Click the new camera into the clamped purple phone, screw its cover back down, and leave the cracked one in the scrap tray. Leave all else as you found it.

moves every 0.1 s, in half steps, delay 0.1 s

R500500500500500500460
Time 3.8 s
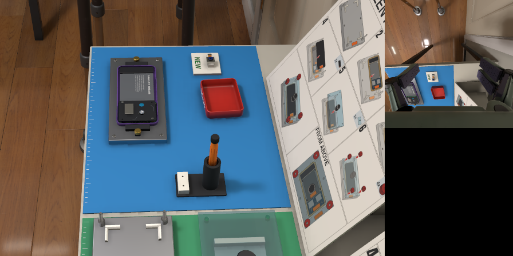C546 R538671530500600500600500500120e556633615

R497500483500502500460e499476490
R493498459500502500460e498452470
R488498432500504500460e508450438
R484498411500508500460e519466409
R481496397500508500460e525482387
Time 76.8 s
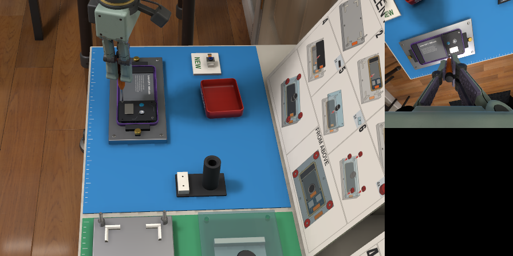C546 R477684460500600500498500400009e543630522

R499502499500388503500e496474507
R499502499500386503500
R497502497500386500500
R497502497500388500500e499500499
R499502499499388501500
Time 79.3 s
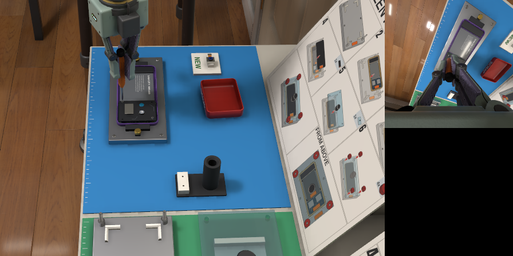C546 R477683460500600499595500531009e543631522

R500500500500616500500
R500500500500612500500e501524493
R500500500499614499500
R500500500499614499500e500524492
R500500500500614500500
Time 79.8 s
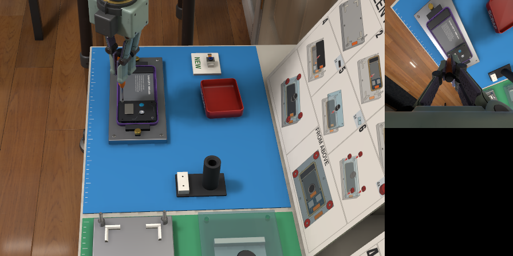C546 R477683460499600499575500434009e543638521

R500500500501614499500e499520493
R500500500500614500500e499490501
R500500500499610499500e499480504
R500498500499580499500
R500502500500548500500
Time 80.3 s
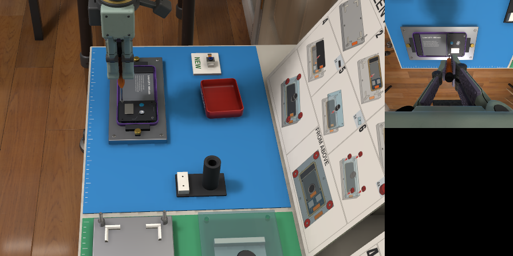C546 R477683460500600500492500400009e543638520

R500504500500522500500
R500508500
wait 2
R500502500
R500498500
R500496503
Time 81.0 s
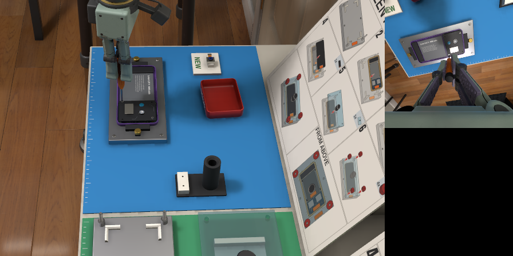C546 R477684460500600500483500402009e543639520

R500496506
R500498503
R500500497
R500504494
R500508497
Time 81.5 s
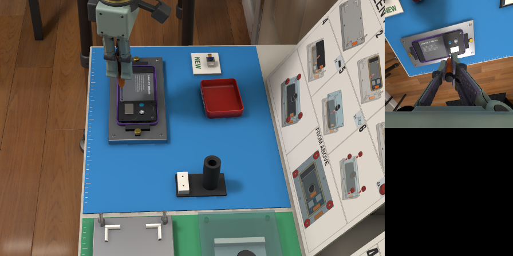C546 R477683461500600500483500401009e543639520

hold
hold
R500502500
R500498500
R500496503
R500496506
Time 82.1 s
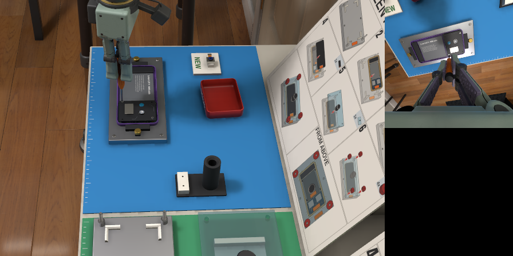C546 R477683460500600500483500401009e543639520

R500498503
R500500497
R501504496e497492500
R501508499e500498500
R500506500
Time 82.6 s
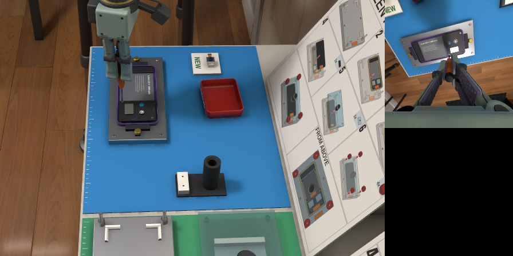C546 R478684460500600500483500401009e543639520

hold
hold
R499502499500478500500
R499502499500452500500e499490501
R499502499500424500500
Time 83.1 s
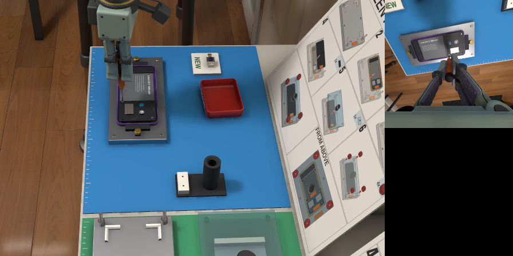C546 R477684460501600500499500400009e543638520

R499502499500402500500e500482506
R499502499499392501500e499476507
R499502499499388501500
R499502499499388501500e497476506
R500502497500390500500e496470507
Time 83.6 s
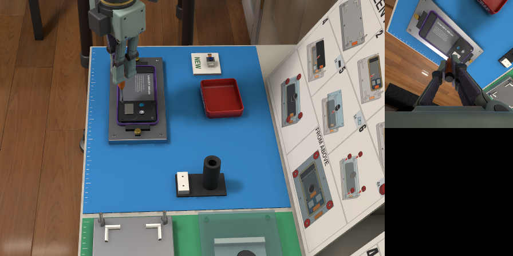C546 R477684460501600500580499440009e543632522

R500502497501390501500
R500502497499388501500e496472507
R500502497499386501500
R500502500500388500500
R501502499500388500500e499496501
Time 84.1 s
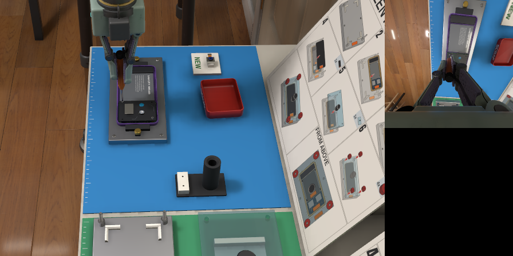C546 R477684460500600500594500535009e542626523

R501502499500396500500
R501502499500422500500
R500502500500454500500
R500502500500480500500
R500502500500494500500
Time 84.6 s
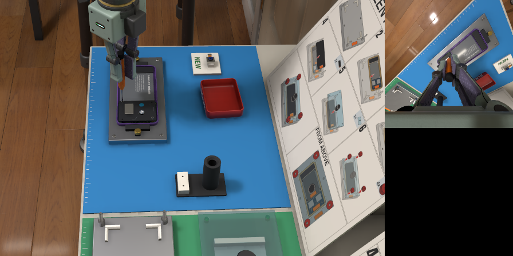C546 R477684460500600500559500581009e541624524

hold
hold
R500494500
R501486499
R507472493500508500500
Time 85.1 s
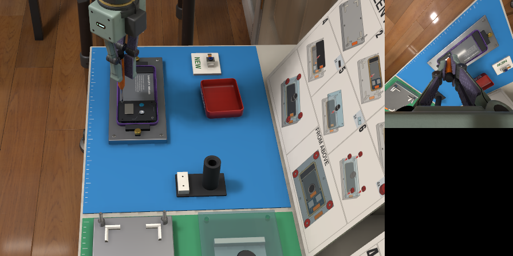C546 R477683459500600500558500581009e541624524

R515464484500518500500
R535468459500538500500
R556476437500560500500e494514486
R567484426500570500500e491518480
R570482423499574499500e486520475
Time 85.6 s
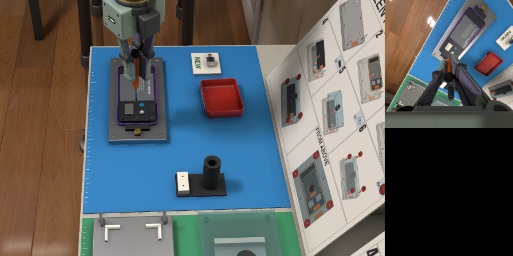C546 R488676448499600501584500553009e540626521

R572482422499576499500e480518472
R572484422499576499500e474514469
R570484423499574499500e467508468
R569484425499572499500
R572488422497564497500
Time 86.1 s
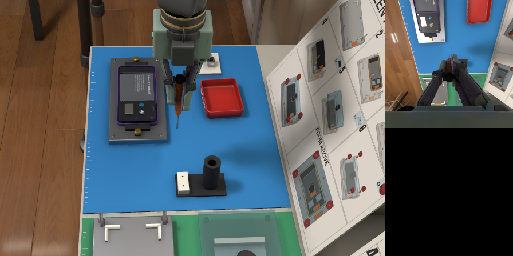C546 R506671428499600501599501489009e532630512

R566500427497548497500
R548530446497528497500
R525560472
R508572489499502499500
R504566496e516526504
